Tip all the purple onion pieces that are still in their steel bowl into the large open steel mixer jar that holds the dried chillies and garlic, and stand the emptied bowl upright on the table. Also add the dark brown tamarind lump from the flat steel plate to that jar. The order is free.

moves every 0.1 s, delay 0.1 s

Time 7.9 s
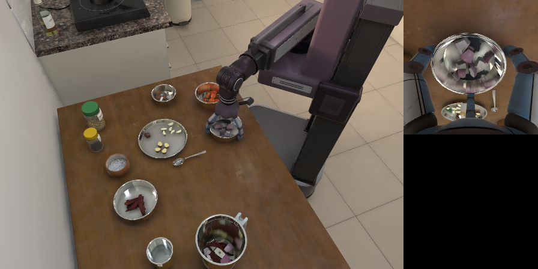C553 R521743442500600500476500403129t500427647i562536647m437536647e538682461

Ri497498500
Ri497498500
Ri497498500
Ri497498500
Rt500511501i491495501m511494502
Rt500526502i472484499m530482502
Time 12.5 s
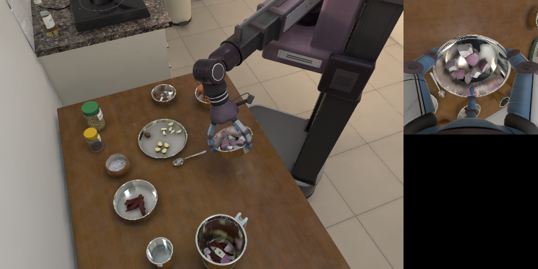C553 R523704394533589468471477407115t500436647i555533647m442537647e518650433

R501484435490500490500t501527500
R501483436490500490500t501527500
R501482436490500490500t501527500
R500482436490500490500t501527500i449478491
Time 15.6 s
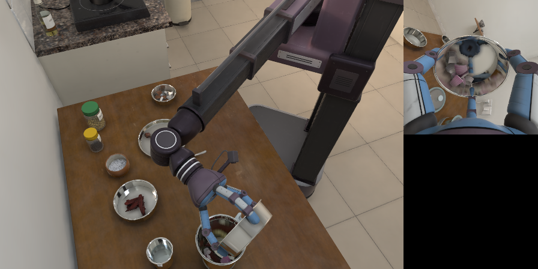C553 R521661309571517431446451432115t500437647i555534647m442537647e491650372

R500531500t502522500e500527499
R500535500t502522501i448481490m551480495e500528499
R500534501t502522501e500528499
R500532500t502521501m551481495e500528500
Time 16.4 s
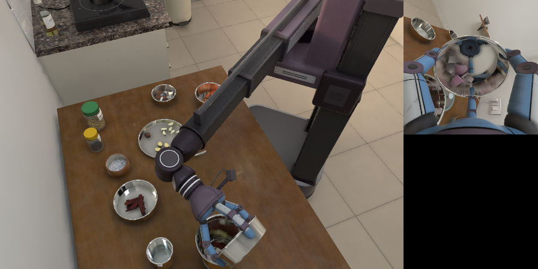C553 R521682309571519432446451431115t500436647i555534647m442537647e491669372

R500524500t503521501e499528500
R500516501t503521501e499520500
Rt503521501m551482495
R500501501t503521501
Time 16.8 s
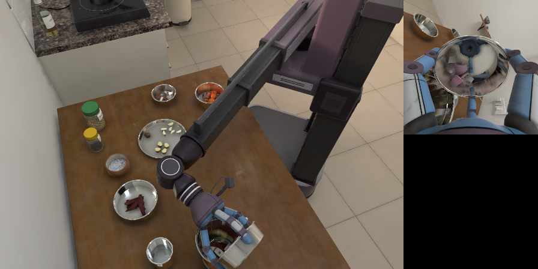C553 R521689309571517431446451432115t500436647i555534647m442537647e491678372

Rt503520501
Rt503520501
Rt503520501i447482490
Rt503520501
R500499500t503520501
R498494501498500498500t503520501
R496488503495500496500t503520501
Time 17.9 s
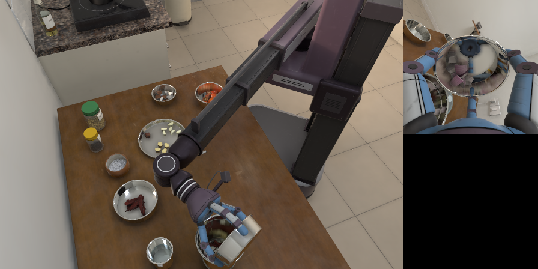C553 R519682311572505430442450436115t500436647i555534647m442537647e489679374

R496479504493500493500t503520501i446482490
R496482504494500494500t503520501m551481495
R496483503494500494500t503520501
R497484503495500494500t503520501
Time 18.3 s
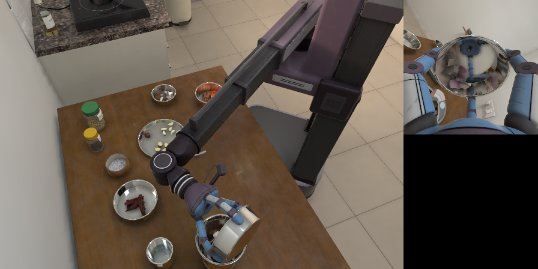C553 R517675312572494430437450440115t500436647i555534647m442537647e488679375

R497484503495500495500t503520501
R497484504494500495500t503520501
R497484504494500495500t503520501i446483490
R497484503495500494500t503520501
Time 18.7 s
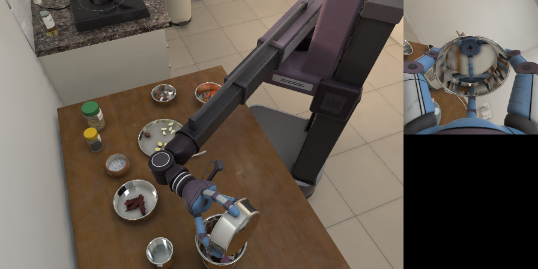C553 R516669313571485431434450443115t500436647i555534647m442537647e487679376

R497484503495500494500t503519501
R497484503494500494500t503519501
R497483504494500494500t503519501
R497482504493500493500t503519501
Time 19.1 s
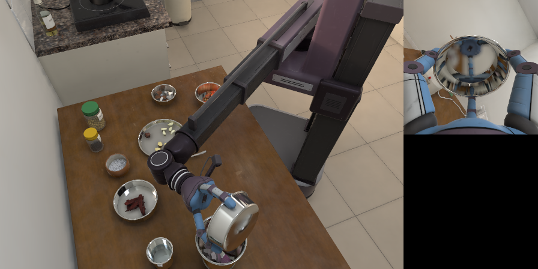C553 R515664314570476432431451446115t500437647i554535647m442537647e487679376

R497483504494500494500t503519501
R497486503495500495500t503519501
Rt503519501
R499495501t503519501
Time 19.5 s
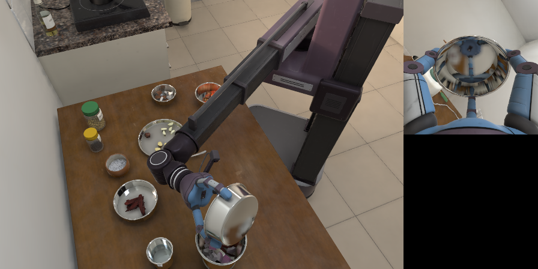C553 R514658315568467434428453450115t500437647i554535647m442537647e487679376

R500498500499500499500t503519501
Rt503519501m552481495
Rt503519501
Rt503519501
Rt503519501
Rt503519501
Rt503519501m552480494
Rt503519501
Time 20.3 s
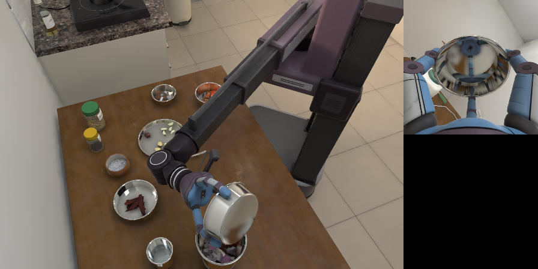C553 R514658315567466435427453450115t500437647i554535647m442537647e487679376

R500502506501500501500t503519501
R500507515503500503500t503519501
R501514531505500505500t503519501
R501521546508500508500t503519501
R502527557509500510500t503519501
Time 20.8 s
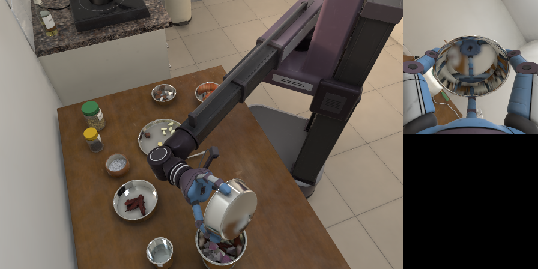C553 R514660320568469434429452449115t500437647i554535647m442537647e487679380

R502530562510500511500t503519501i445483489
R502532563511500512500t503519501
R502533563511500512500t503519501
R502533563511499512500t503519501
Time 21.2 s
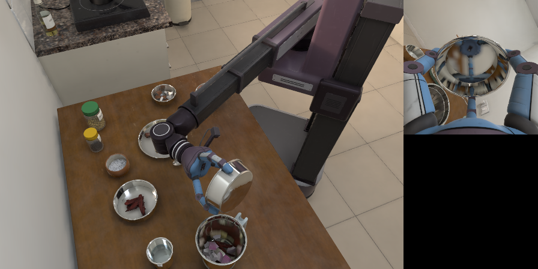C553 R515670340571486431434450443115t500437647i554535647m442537647e488679401

R502533563512499512500t503519501
R502533562512500512500t503519501
R502534562512500512500t503519501
R502534562512500512500t503519501
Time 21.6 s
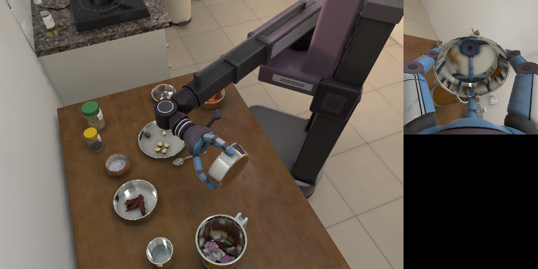C553 R516682361572505430441450436115t500437647i554535647m442537647e489679422

R502535561512499513500t503519501
R503536560512499513500t503519501
R503536560513500513500t503518501
R503536560513500513500t503518501
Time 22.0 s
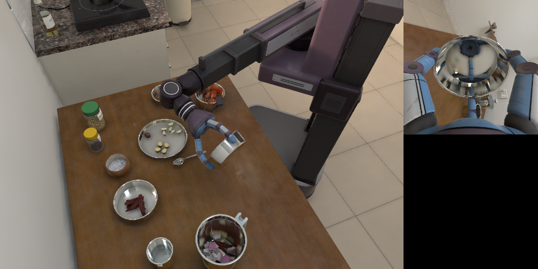C553 R516694382569525433449451429115t500437647i554535647m442537647e493679440

R503537560514500514500t503518501
R503537559514500515500t503518501
R504538559515500515500t503518501
R504538558516499516500t503518501
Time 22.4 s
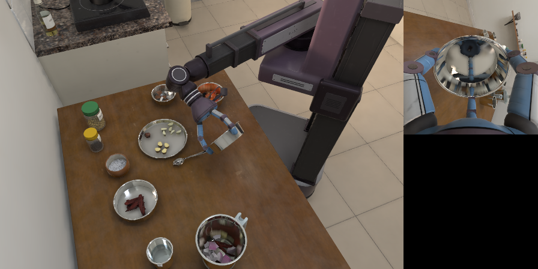C553 R517709406562549439457456421115t500437647i554535647m442537647e500679460

R504539556517499517500t503518501i445483489
R503538552517500518500t503518501
R503536548517500518500t503518501
R504533543517500518500t503518501
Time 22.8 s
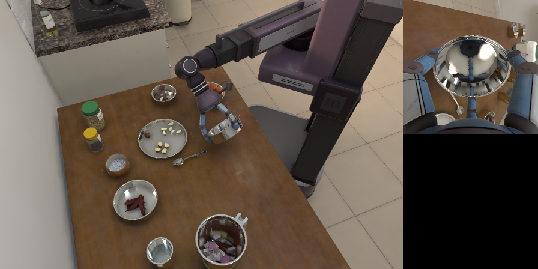C553 R518721423553568449464463414115t500437647i554535647m442537647e507679468

R504530537518500518500t503518501
R504527530518500518500t503518501
R504524525518500518500t503518501
R503521518517500518500t503518501
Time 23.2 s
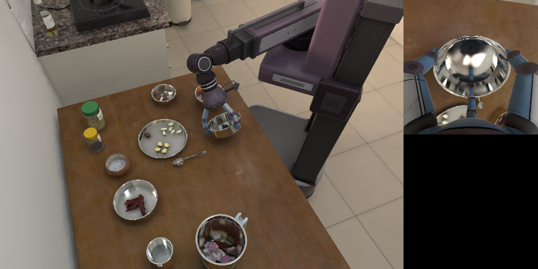C553 R519732437536586465471475408115t500437647i554535647m442537647e518679473

R503518512517500517500t503518501
R503514505517500517500t503518501
R503510501517500518500t503518501
R503506498515500516500t503518501
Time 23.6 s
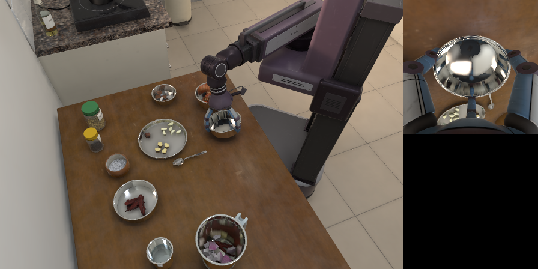C553 R520739442517597484475488404115t500437647i554535647m442537647e528679469

R503502498512500513500t503518501
R501501498507500508500t503518501
Rt503518501
R500500500t503518501
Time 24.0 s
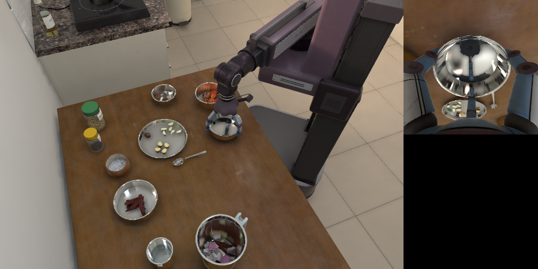C553 R520740442501600499476499403115t500437647i554535647m442537647e537679461

Rt503518501
Rt503518501
Rt503518501
Rt503518501
R500504500t503518501e500504500
R500509500t503518501e500510500
R500513500t503518501e500513500
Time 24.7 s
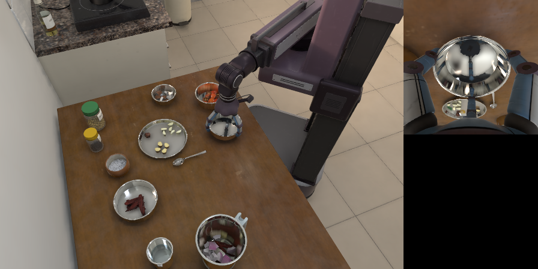C553 R520740442500600500476500403115t500437647i554535647m442537647e537679461

R500511500t503518501e500511500
Rt503518501
Rt503518501
Rt503518501
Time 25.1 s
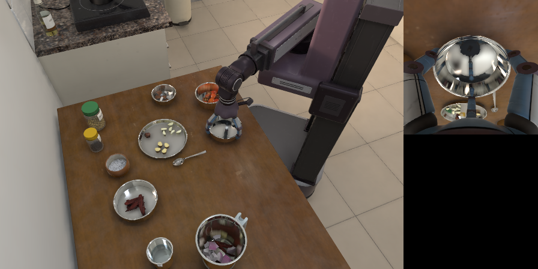C553 R520744442500600500476500403115t500437647i554535647m442537647e537683461

Rt503518501
Rt503518501
Rt503518501
Rt502514501i454485494m543482498
Rt502509502i465489499m536485501
Rt502502503i486496504m516495505
Rt501487501i502501503m499500503
Rt500484498i511503500m492502500
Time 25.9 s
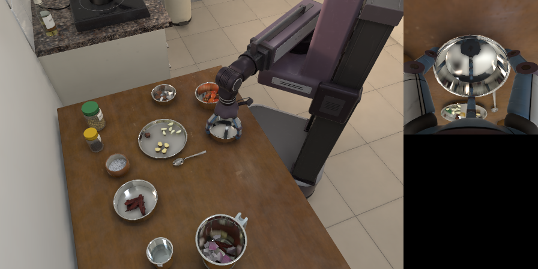C553 R520744442500600500476500403121t500433648i556536648m440538648e537683461

Rt500489498i514505498m491502499
Rt500494499i510504498m492503498
Rt500498500i506503499
hold
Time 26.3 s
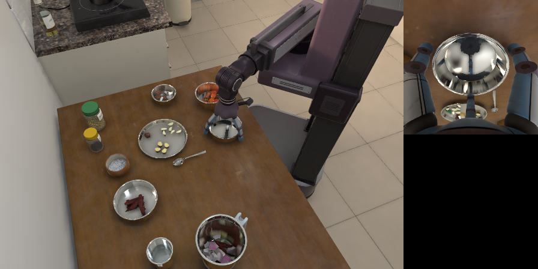C553 R520744442500600500476500403142t500418647i570540647m430540647e537683461

R500499500
R500493500e500493500
R500485500e500485500
R500475501e500478500
R500471501e500473500
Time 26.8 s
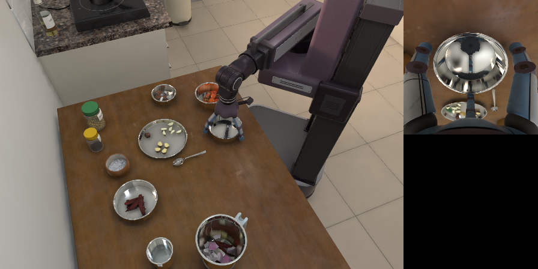C553 R520742442500600500476500403142t500418647i571541647m429541647e537681461

R500471500e500472500
R500476500e500476499
hold
hold
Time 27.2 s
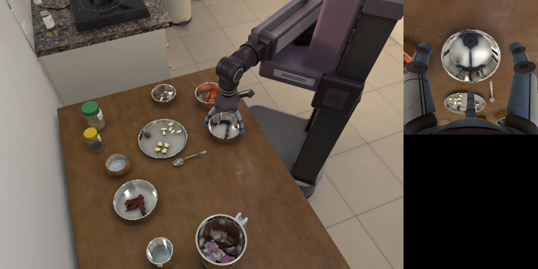C553 R520733442500600500476500403142t500418647i571541647m429541647e537671461

R500499500
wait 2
R493500500501499500500t500506500i495497500m505497500
R485500499501497501500t500511500i490494500m510494500
R472500498502495501500t500511500m510494500
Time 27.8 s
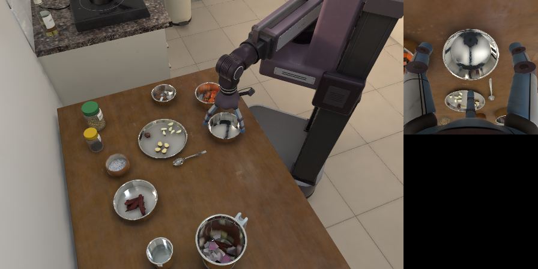C553 R520731442500600500476500403142t500420647i570540647m430540647e537670461

R463500497502493502500t500509499i492495499m510495499
R457500496502492502500t500506499i491495499m510495499
R456500496502492502500t500505500i491495500m510494500
R455500496502492503500t500506500i490494500m511493500
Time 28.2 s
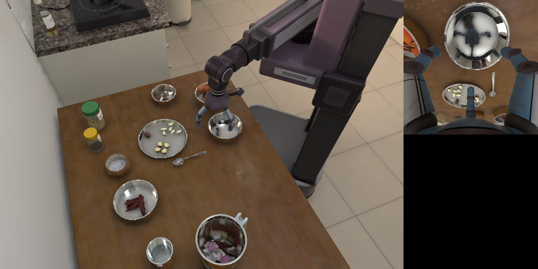C553 R509731441498600502483502401115t500433647i557533647m444532646e527670458

R455500496502492503500t500507500i489494500m511493500
R455500497502492503500t500508500i490494500m511494500
R456500497502492503500t500508500i490494499m511494496
R456500496501492503500t500508500i490494495m511494492
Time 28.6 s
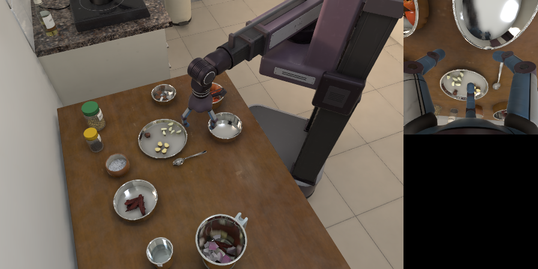C553 R493731440495600504493503400091t500441647i545526647m457524646e515670454

R455499496501492503500t500509500i490494491m511494488
R455499496502492503500t500509500i489494488m510494490
R455499497502492503500t500511495i490494491m510494494
R456499497502491503500t500512491i490494495m508495498
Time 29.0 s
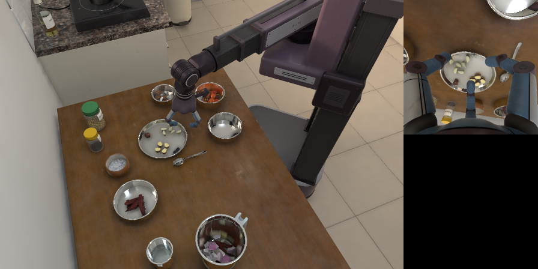C553 R478731439492600505502505400062t500452647i531518638m472516635e502670452

R456499497501491502500t500511488i492495498
R455499497501492503500t500512491
R455499496501492503500t500510495
R455499496501492503500t500508498
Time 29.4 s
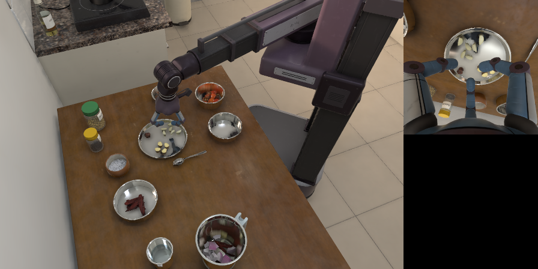C553 R462731438489599505512507401037t500468635i521512633m479512633e490670449

R457499496501492503500t500505499
R464499497501493502500t500495501i496498498m504498498
R473499498501495502500t500502500i500501500m501500500
R485499499i501501500
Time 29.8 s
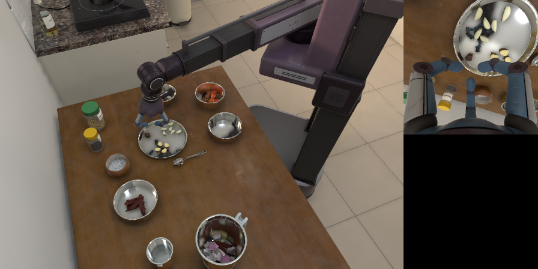C553 R447731436485599505521509403031t500474633i519511632m481511632e478670447

R493499500500499501500m498501501
hold
hold
hold
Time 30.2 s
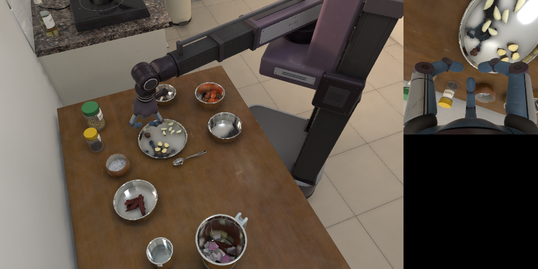C553 R443731436484598506523509403030t500477633i520512632m480511633e474670447

R500500500
R500504500e500504500
R500512500e500512500
R500522500e499520500
R500530500e499526500
